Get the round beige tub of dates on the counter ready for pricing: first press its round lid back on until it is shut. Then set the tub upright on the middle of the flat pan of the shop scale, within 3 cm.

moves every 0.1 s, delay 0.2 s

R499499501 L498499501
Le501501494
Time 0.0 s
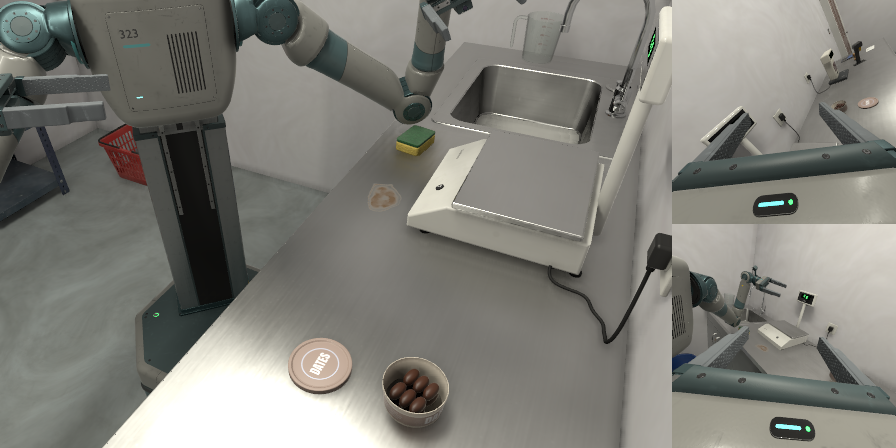C538 R415581429595507531531490406128e320652428 L565569484514507401410543490128e547647569

Le502503484
Le503504476
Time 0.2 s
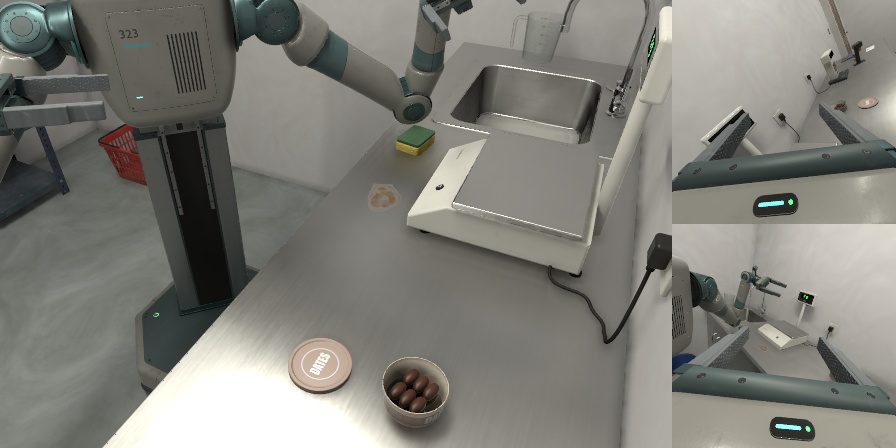C538 R415581429595507531531490406128e320652428 L564569485514507401410543490128e547647569

Le504504472
Le504503471
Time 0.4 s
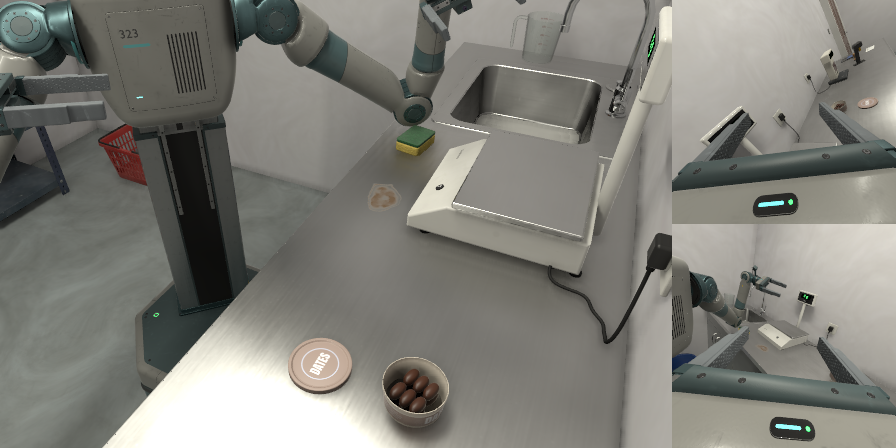C538 R415581429595507531531490406128e320652428 L564569485514507401410543490128e547647567

Le504502470
R498499501 Le503501470
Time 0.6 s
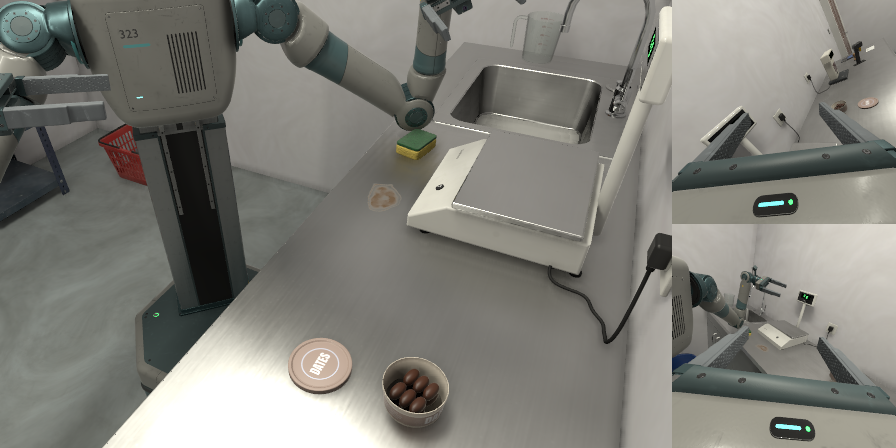C538 R415581429595507531531490406128e320652428 L564569485514507401410543490128e548648562

L495503491502499501500e503499476
L489511473507498503500e505495486
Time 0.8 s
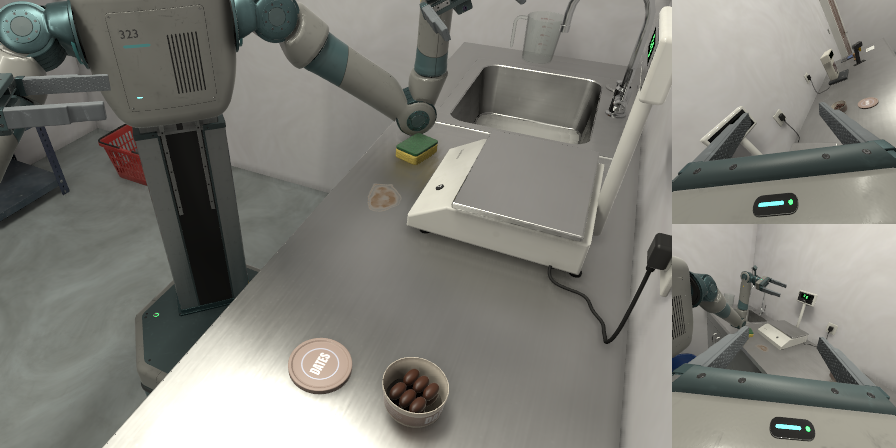C538 R415581429595507531531490406128e320652428 L564569484514507401410543490128e549649557

L483519455511497506500
L479523445513496507500
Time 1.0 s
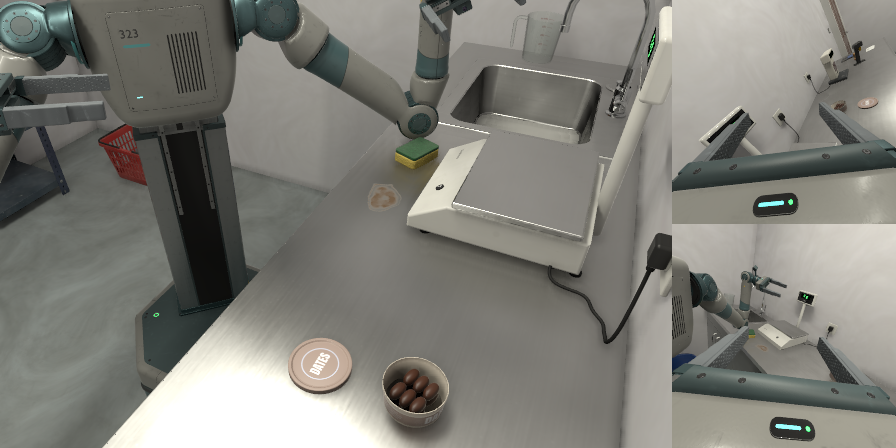C538 R415581429595507531531490406128e320652428 L564570483514508401410542490128e549649552

L476525442514496508500
L475527442514496508500
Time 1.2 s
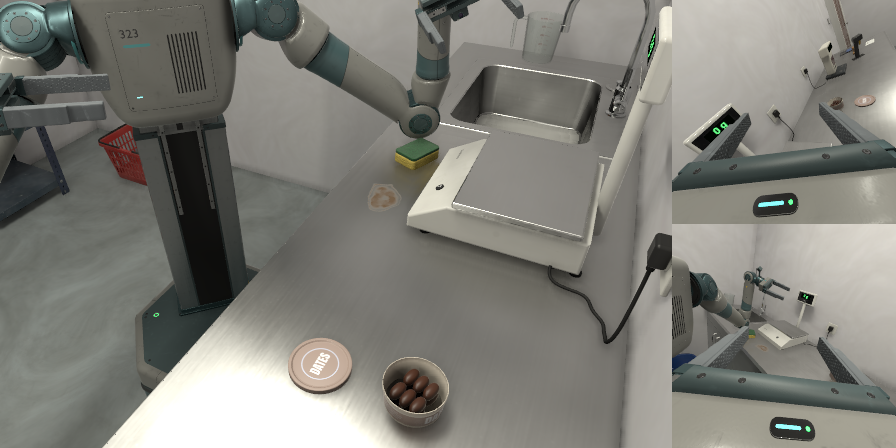C538 R415581429595507531531490406128e319652428 L561574474516516403408539492128e550647551

L474527443514496508500
L473527444513496508500e522462484
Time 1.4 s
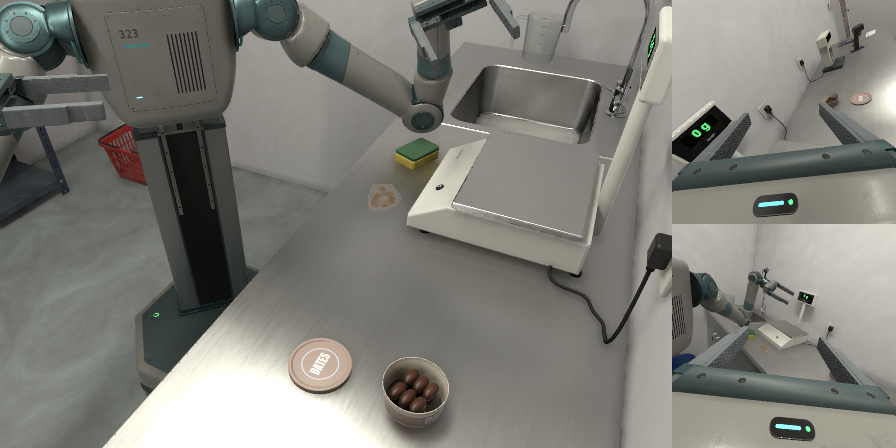C538 R415581429595507531531490406128e319652428 L557578463517525405407535492128e553644551

L472527447513496507500e521462477
L472527449512497507500e515466464
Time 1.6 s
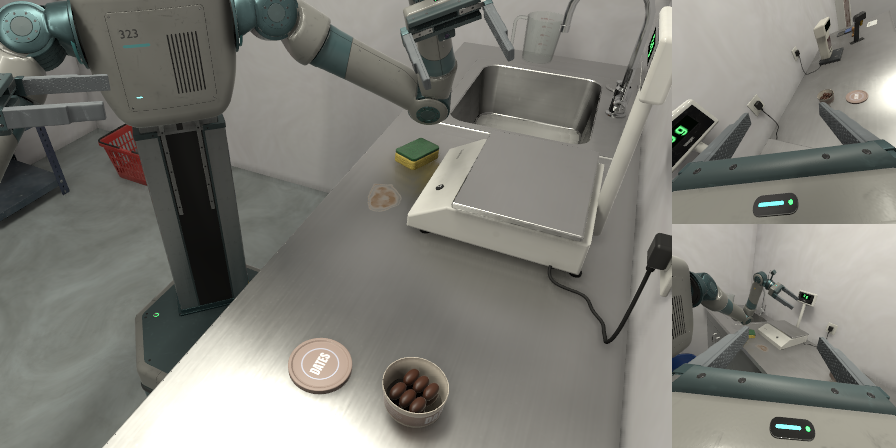C538 R415581429595507531531490406128e320652428 L553584453518534408405531493128e557637550

L471527450512497507500e510473452
L470528450512497508500e501484437
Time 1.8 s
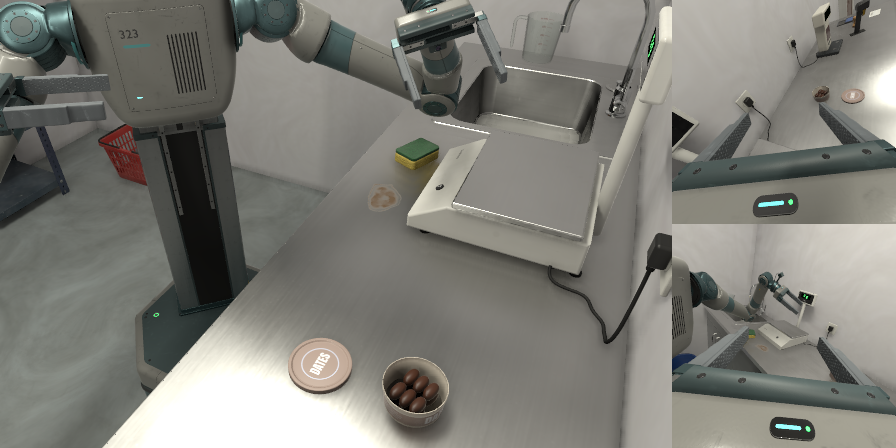C538 R415581429595507531531490406128e319652428 L548589444519542411404528493128e561630546

L467529449513496508500e495490429
L464530449513497508500e491490432
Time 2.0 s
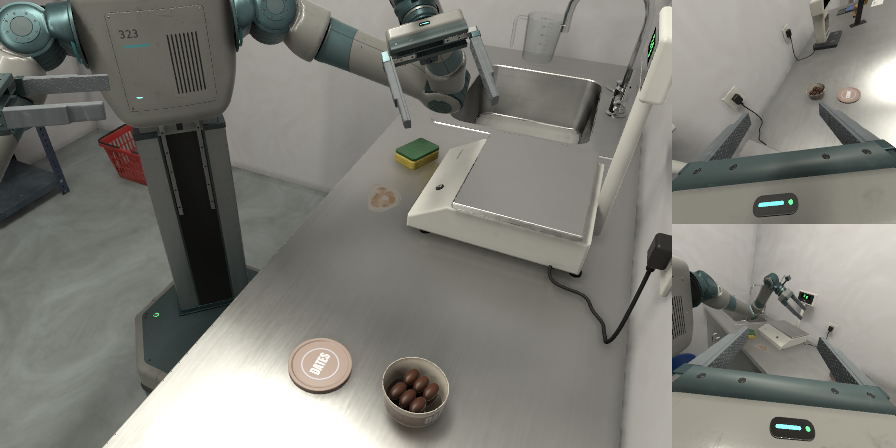C538 R415581429595507531531490406128e319652428 L544594435519550415403524492128e563625539

L462530451513497507500e490484438
L460531453513497507500e491478445
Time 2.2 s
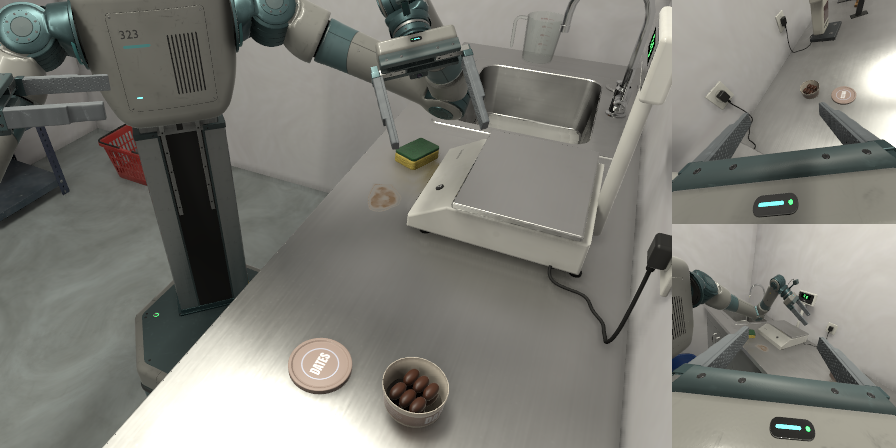C538 R415581429595507531531490406128e320652427 L538599426518557420402520492128e562623527

L459532457512497507500e489481450
L460532461511497507500e486484453
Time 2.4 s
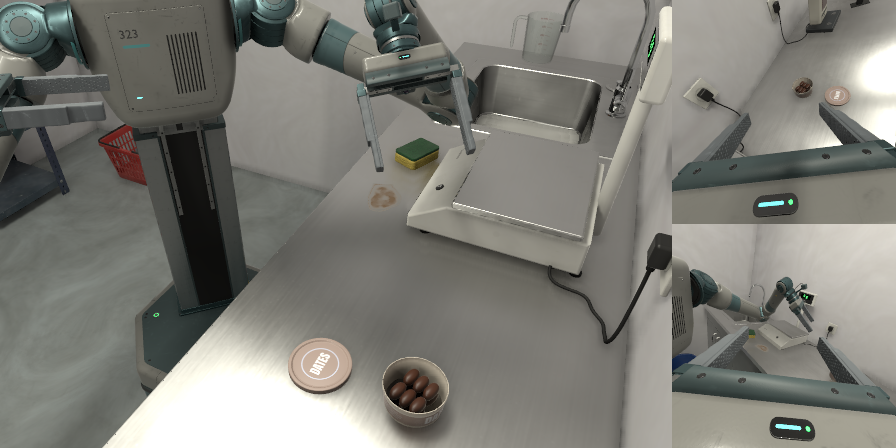C538 R415581429595507531531490406128e319652428 L532605417517564425402516491128e561621516

L461531465510497506500e483489455
L461530468509497506500e483492460
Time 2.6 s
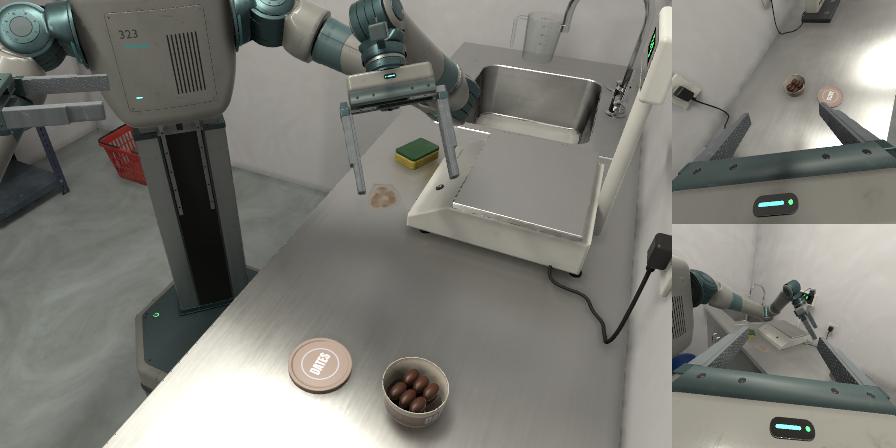C538 R415581429595507531531490406128e319652428 L525610409516571431401513490128e559617506

L460531470509498506500e478497459
L458534470509498506500e472506458
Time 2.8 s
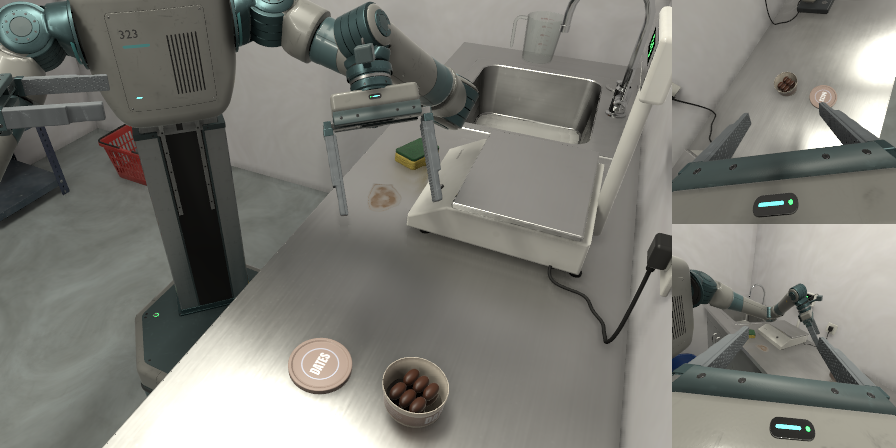C538 R415581429595507531531490406128e319652428 L518616403515575436401510489128e556614498

L457538468509498506500e471504459
L458542466509497505500e471504462
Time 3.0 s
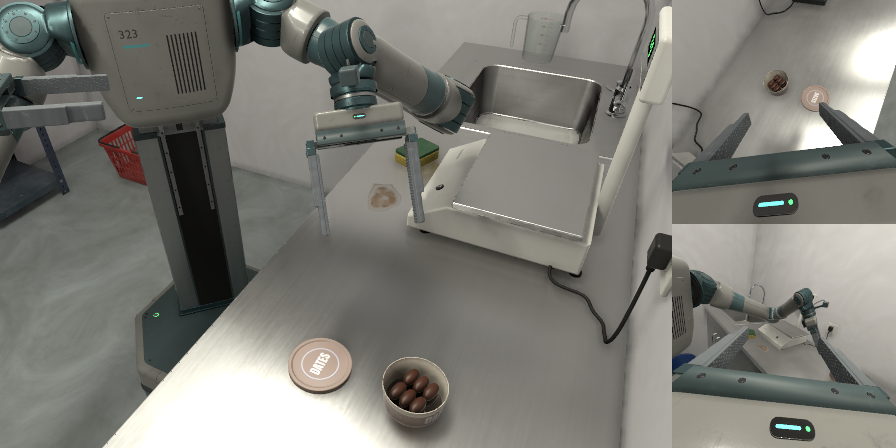C538 R415581429595507531531490406128e319652428 L511622397513579441401507488128e553613491

L462545467508497505500e470507466
L466549468507498504500
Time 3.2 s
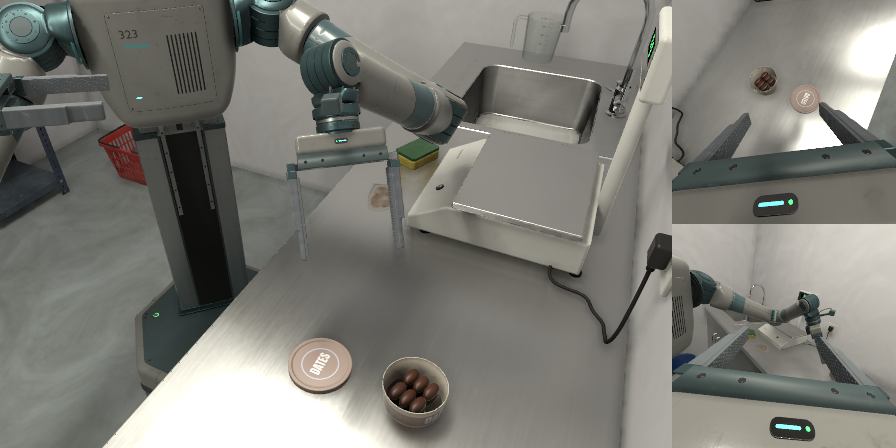C538 R415581429595507531531490406128e319652428 L504629391511583446401504486128e548615484

L473549471506499504500
L483545476
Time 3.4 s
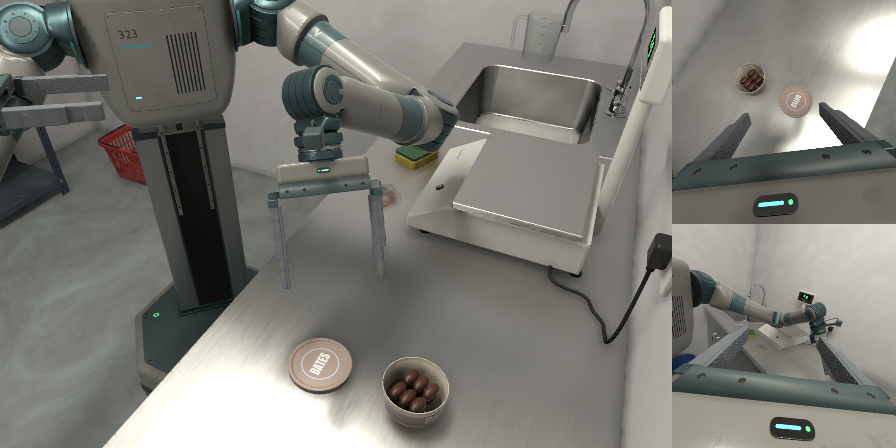C538 R415581429595507531531490406128e319652428 L497637385510586450401503485128e542615477

L491536483502499502500
L497522491
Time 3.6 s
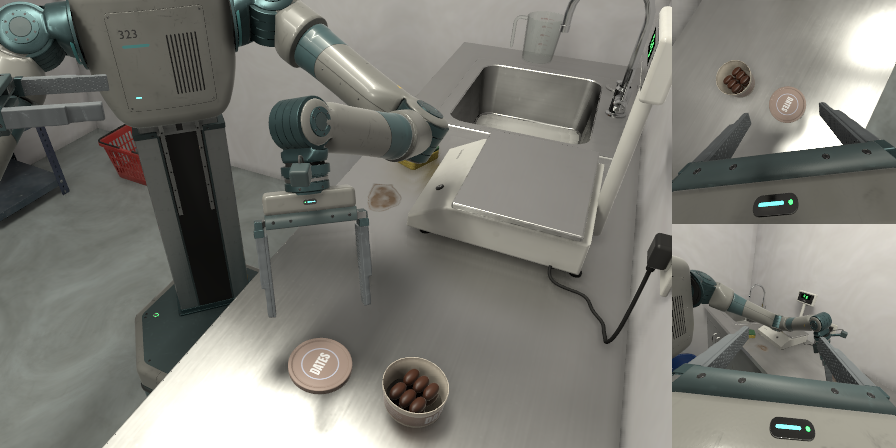C538 R415581429595507531531490406128e319652428 L493646380508588454401501484128e537618473

hold
hold
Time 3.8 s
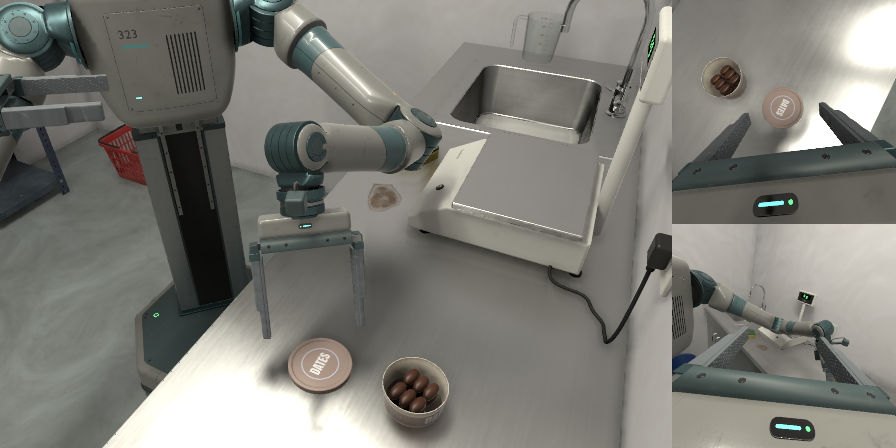C538 R415581429595507531531490406128e319652428 L491652377508589455401500483128e534621471

hold
hold
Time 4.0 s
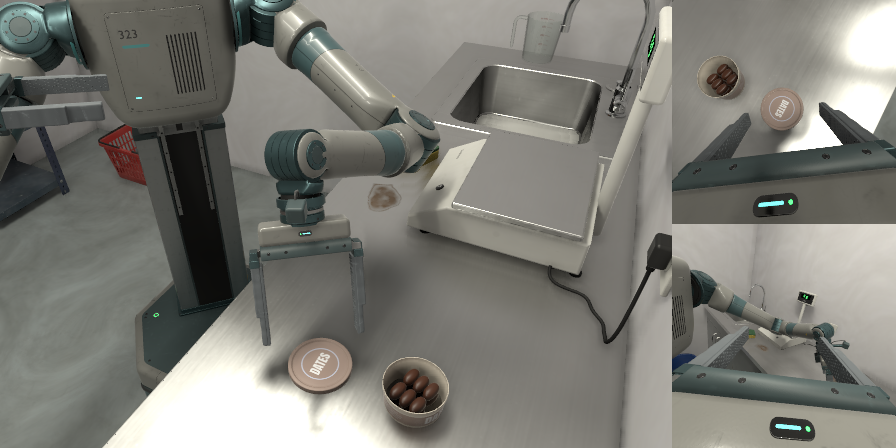C538 R415581429595507531531490406128e319652428 L491654376508589455401500483128e533622471

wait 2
L500498502
hold
L500498502
hold
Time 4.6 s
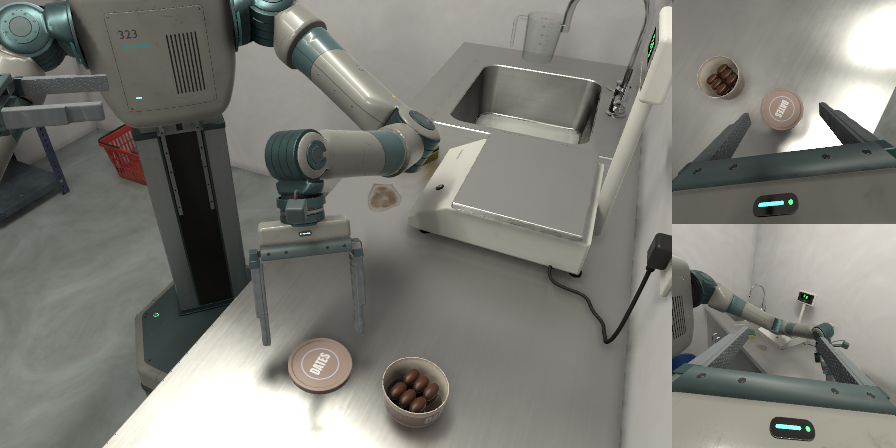C538 R415581429595507531531490406128e319652428 L491654376508589455401500483128e533622471

hold
L502509496
L503520490
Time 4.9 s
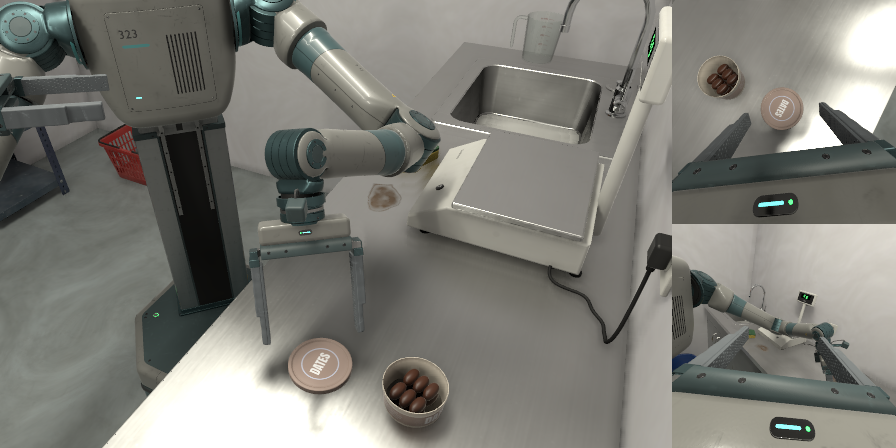C538 R415581429595507531531490406128e319652428 L491653377508589455401500483128e533622471

L503529486499500500500
L503529485
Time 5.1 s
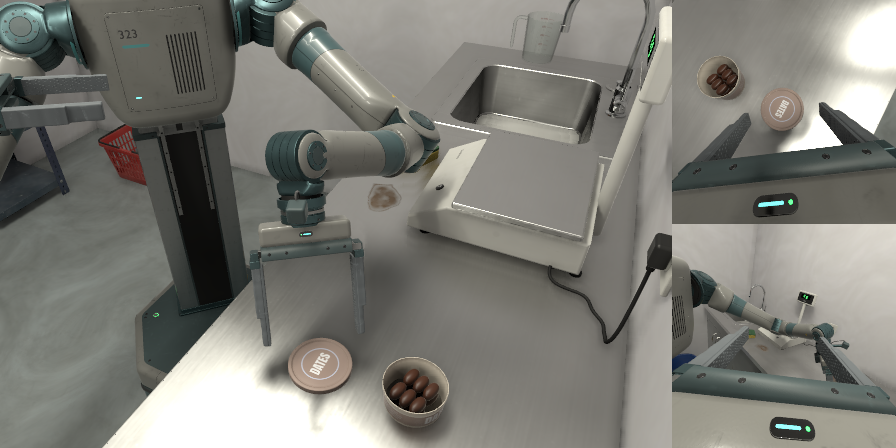C538 R415581429595507531531490406128e319652428 L491654376508589455401500483128e533622471

L503523490
L502513494
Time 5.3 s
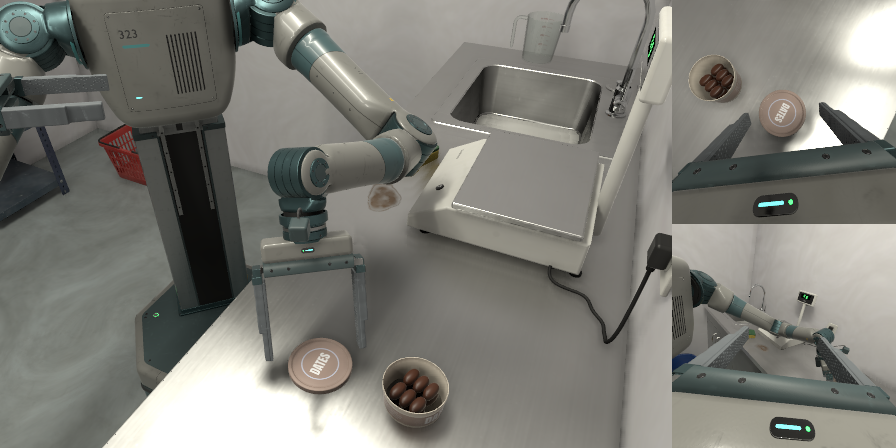C538 R415581429595507531531490406128e319652428 L492660373508589455401500483128e532624471

L501505498
hold
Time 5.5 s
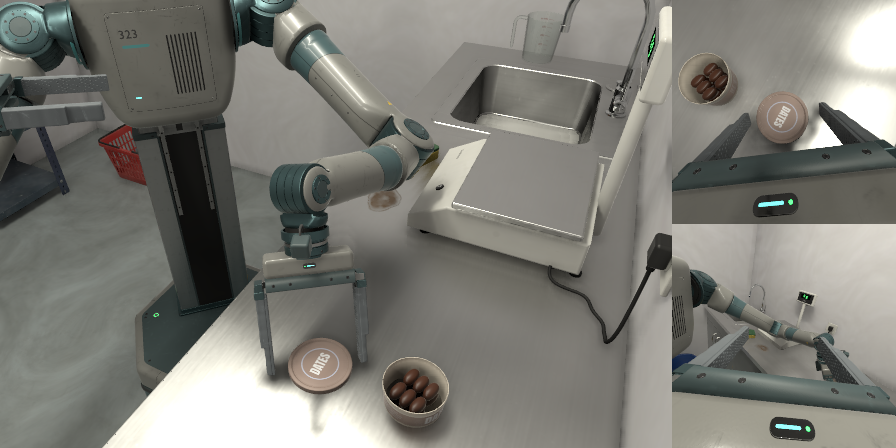C538 R415581429595507531531490406128e319652428 L492665371508589454401500483128e531626471

hold
L500500501500500500460
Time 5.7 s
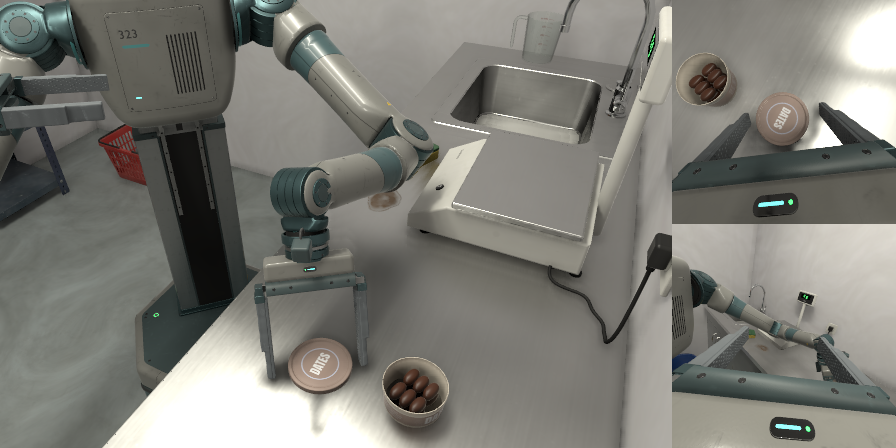C538 R415581429595507531531490406128e319652428 L493665370508589454401500483128e531627471

L500500501500500500460
L500500501500500500460
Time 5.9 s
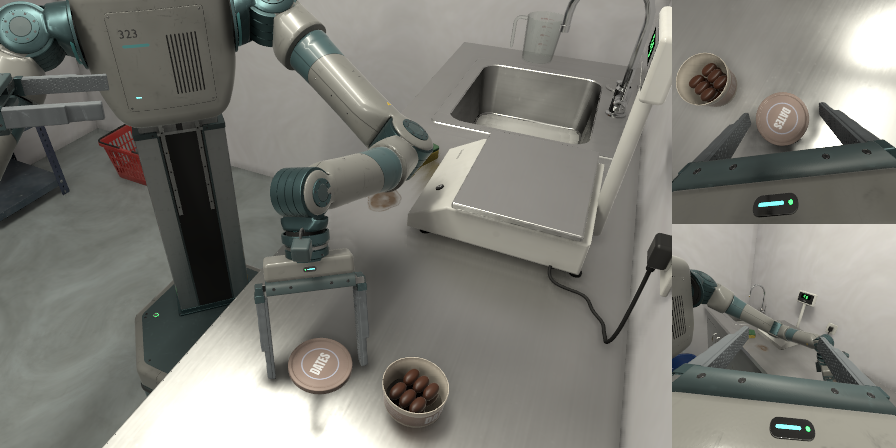C538 R415581429595507531531490406128e319652428 L493665370508588454401500483128e531627471

L501500501500500500460
L501500501500500500490
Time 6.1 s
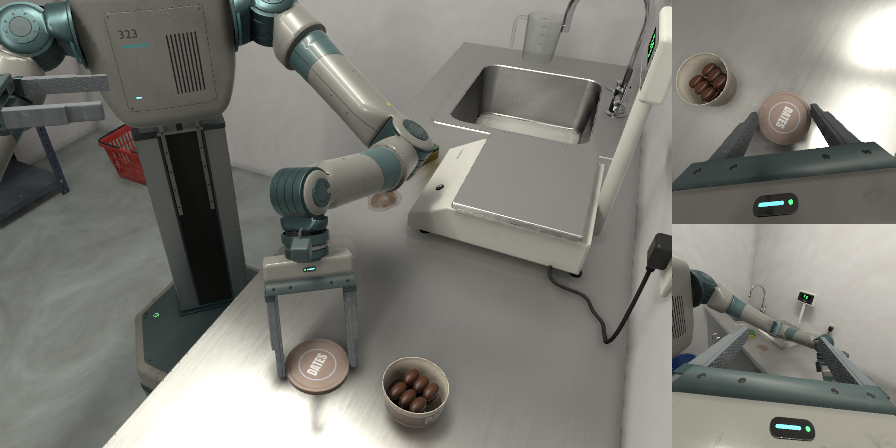C538 R415581429595507531531490406128e319652428 L492665370508588454401500483098e531627471

L501500501500500500490
L501500501500500500490
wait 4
L503488500500499500500
L506474499500498500500
L510459496500496500500
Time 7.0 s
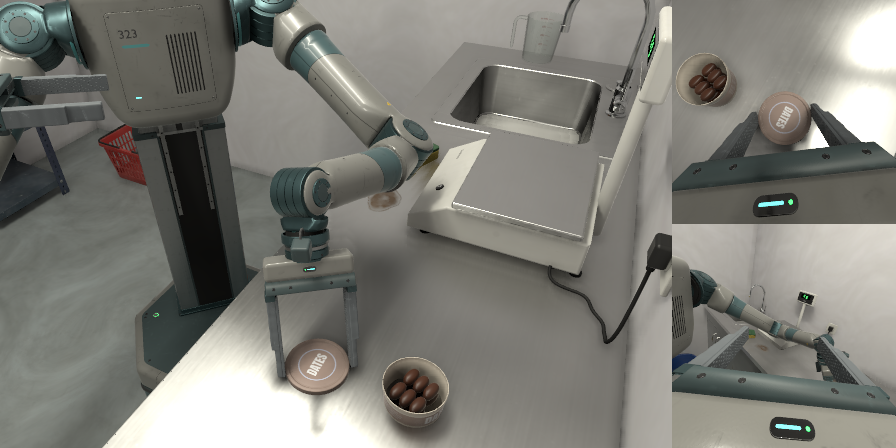C538 R415581429595507531531490406128e319652428 L492665370508589454401500483098e531627471

L514453495500494500500
L520454492500493500500
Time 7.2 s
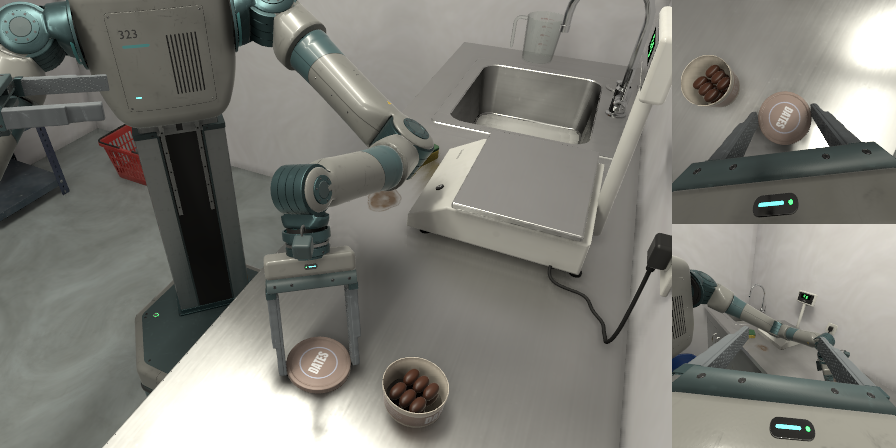C538 R415581429595507531531490406128e319652428 L493662370508589454402500482098e531625471

L525460491500492500500
L526472490500492500500
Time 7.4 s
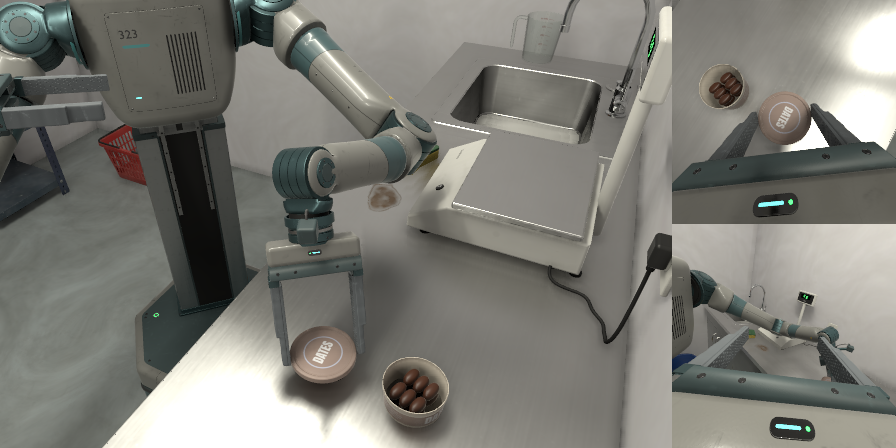C538 R415581429595507531531490406128e319652428 L495656369509589454402500480098e531621469

L524482491500493500500
L515491494500495499500
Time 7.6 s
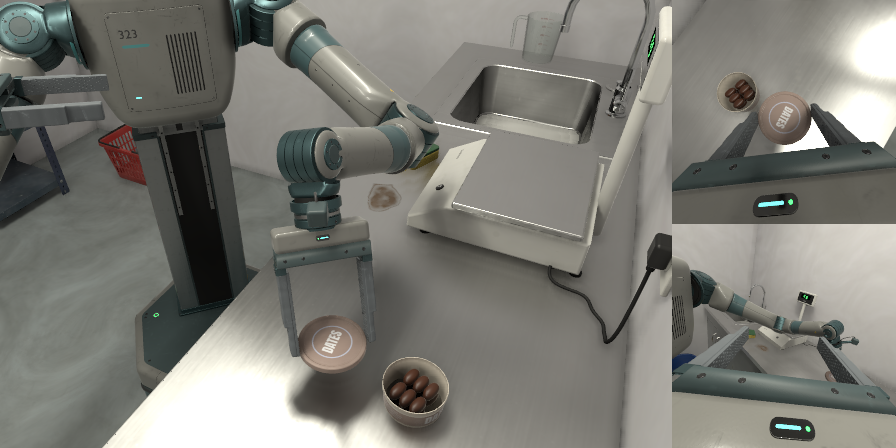C538 R415581429595507531531490406128e319652428 L500647367512589455403500475098e532616467

hold
hold
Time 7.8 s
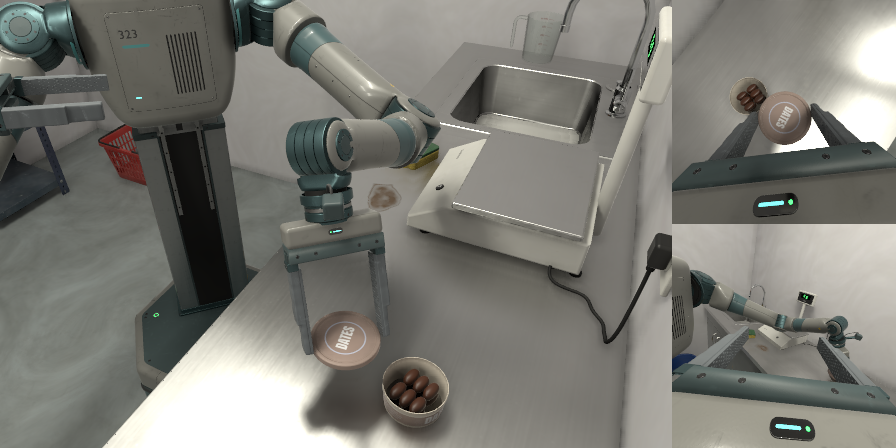C538 R415581429595507531531490406128e319652428 L504643365513589456405500470098e532613466

hold
L515501496
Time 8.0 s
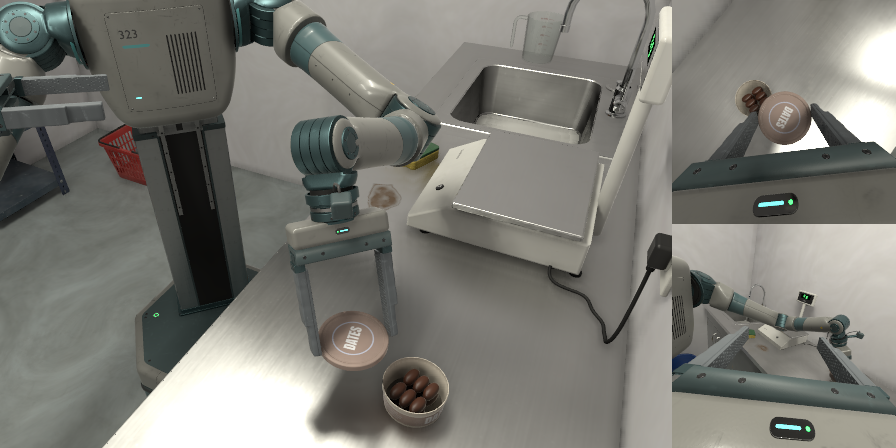C538 R415581429595507531531490406128e319652428 L506642364515589456405500468098e531612465

L530503490499500501500
L544505484
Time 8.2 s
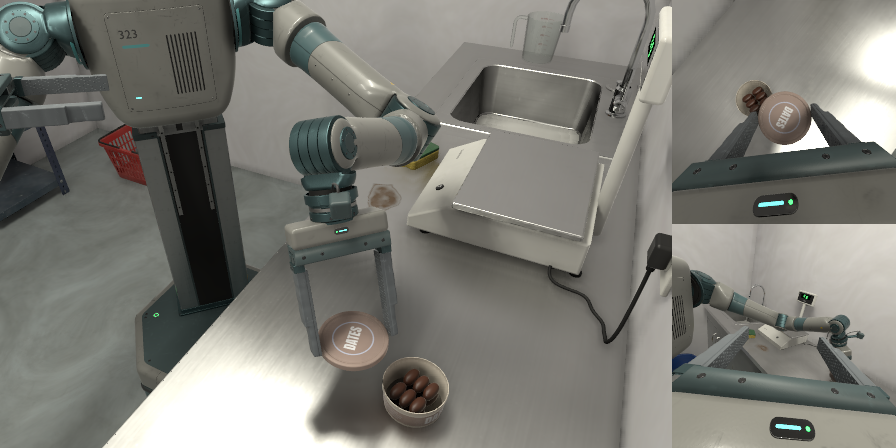C538 R415581429595507531531490406128e319652428 L506642364515589456405501468098e531612465

L548506483
L543512485
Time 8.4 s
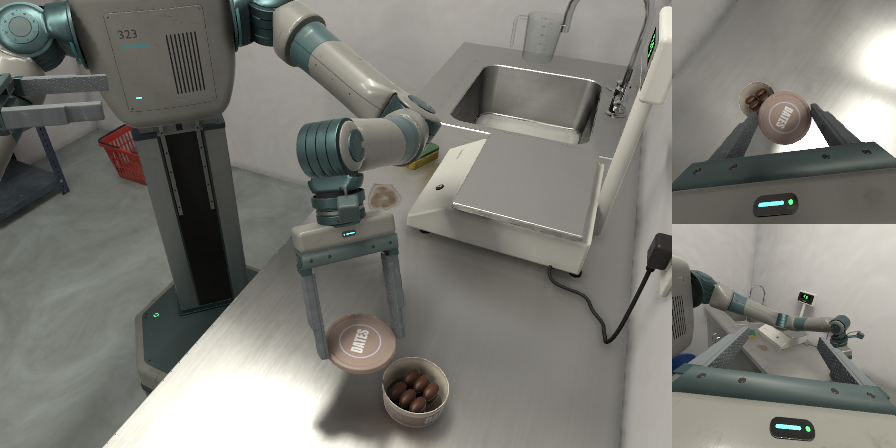C538 R415581429595507531531490406128e319652428 L510643363515589456405500468098e532612466

L534517488
L521522493
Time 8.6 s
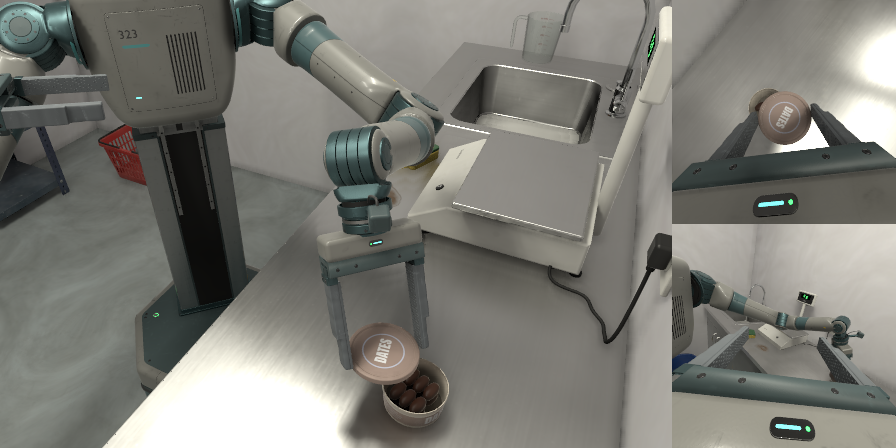C538 R415581429595507531531490406128e319652428 L518644359514589456405499468098e533611466

L511522497
L503520500
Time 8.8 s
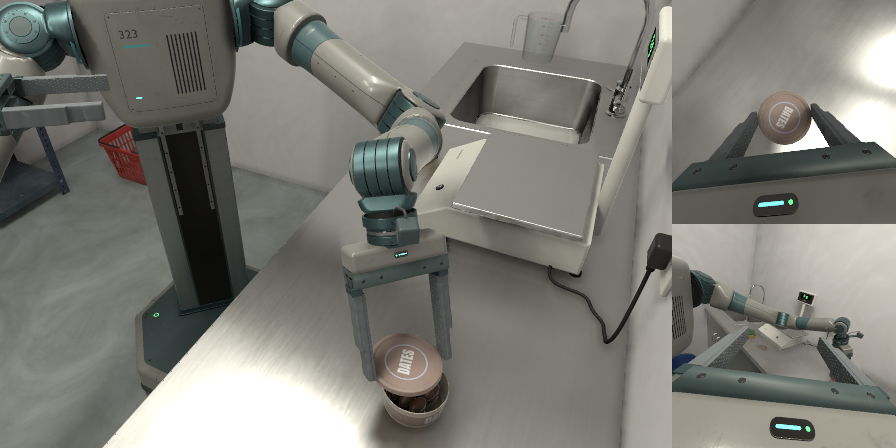C538 R415581429595507531531490406128e319652428 L525647357514589456405499468098e534611467

L500518501
L499517501
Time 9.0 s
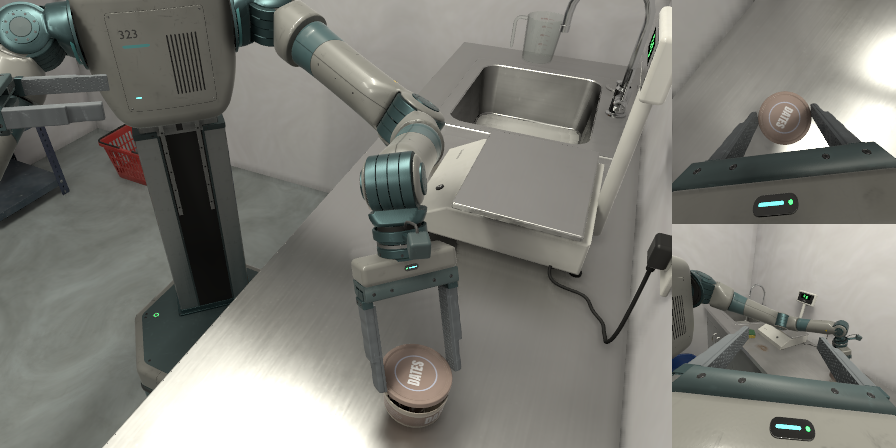C538 R415581429595507531531490406128e319652428 L528651356514589456405499468098e533612467

L500516501
L500518502
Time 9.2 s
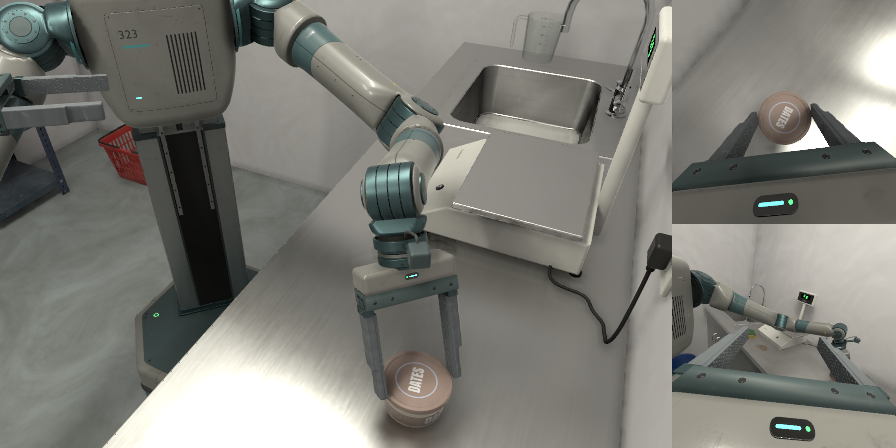C538 R415581429595507531531490406128e319652428 L528655356514588456405500468098e533614468

L500523502
L500523502
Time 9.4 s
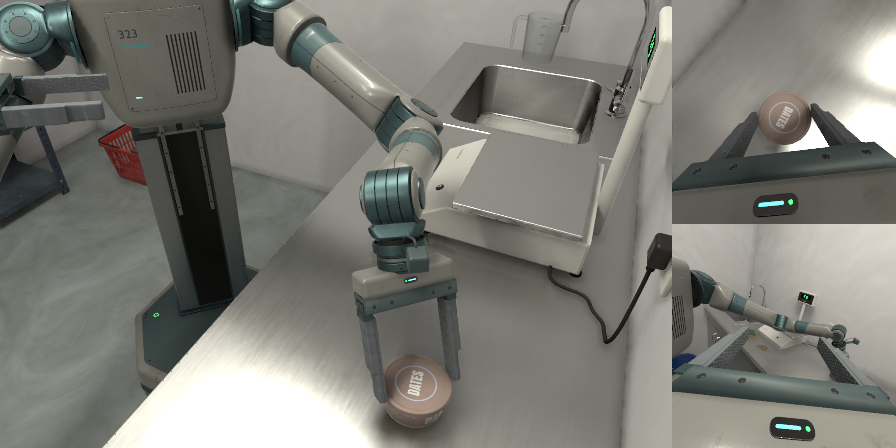C538 R415581429595507531531490406128e319652428 L528656356515588455405500468098e533615468

L500521502
L500514502
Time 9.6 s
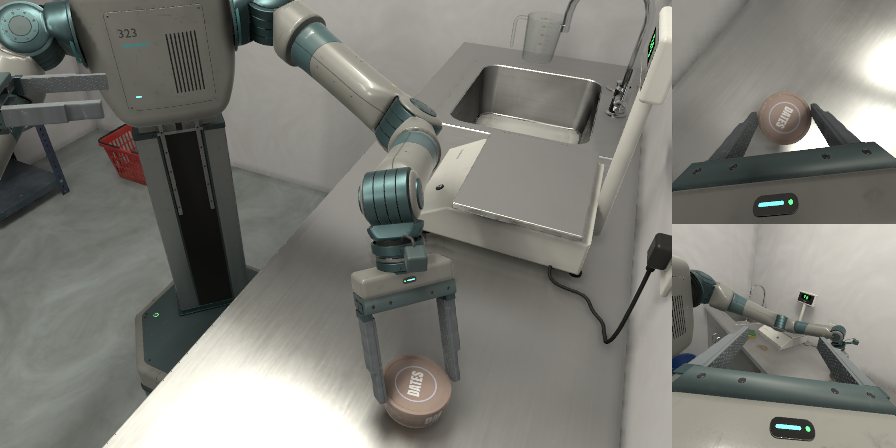C538 R414580430595507531531489406128e319652428 L528656356515587454405500468098e533616468

L500506502
L500495502
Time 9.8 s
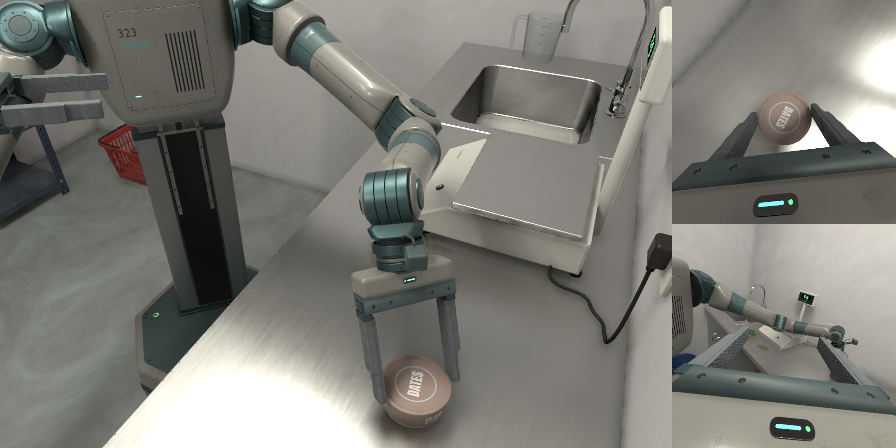C538 R414581430595507531531489406128e319652428 L528657356515587453405499468098e534616469

L500487502
L500481502
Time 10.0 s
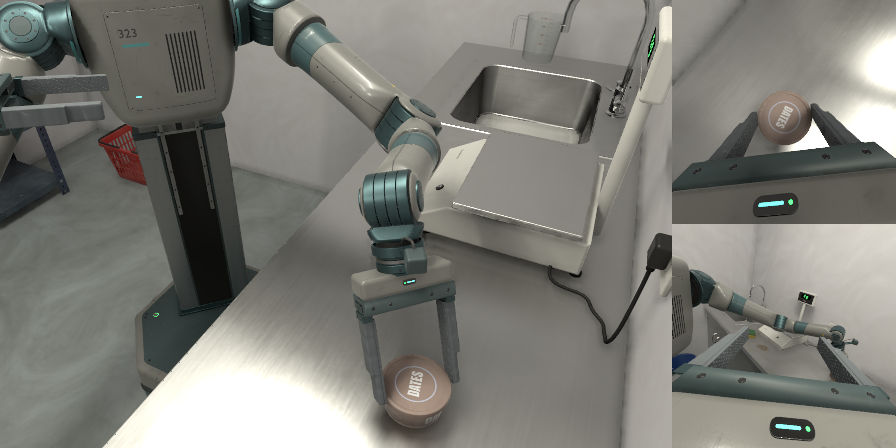C538 R415581429595507531531490406128e320652428 L528657356515588454405500468098e533616468

L499477502
L499483503
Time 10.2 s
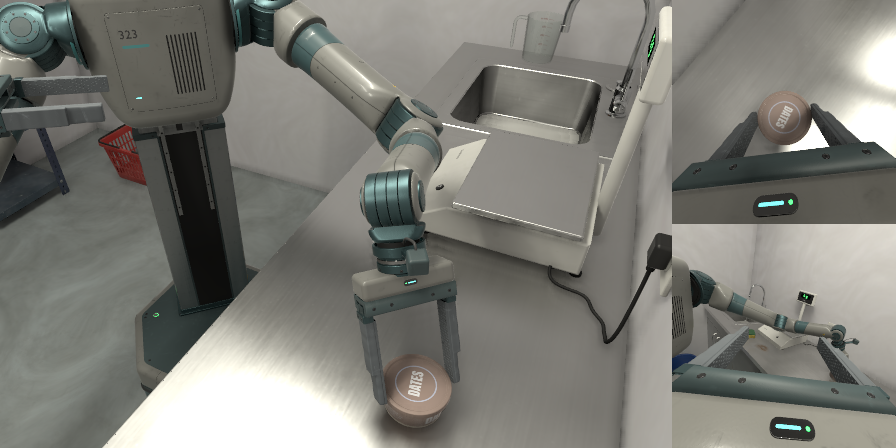C538 R415581428595507531531490406128e319652428 L528657356515588456405500468098e533615468

L500491502
R500500501
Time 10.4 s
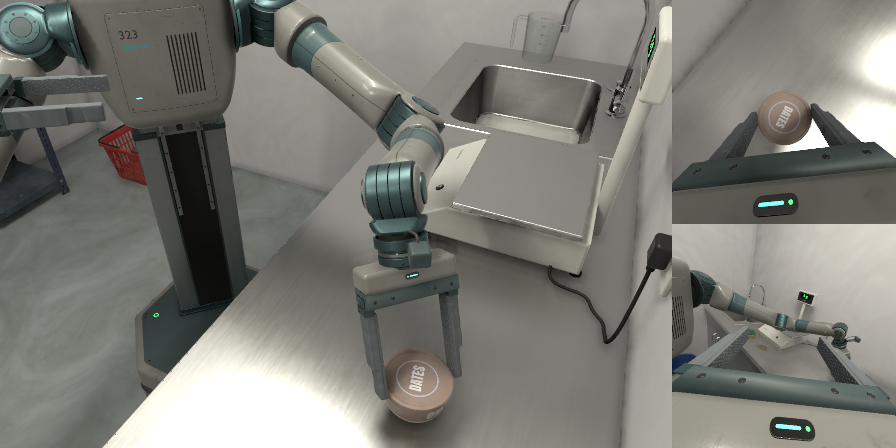C538 R415581429595507531531490406128e319652428 L528654355514588456405500468098e534613467

hold
L499498501
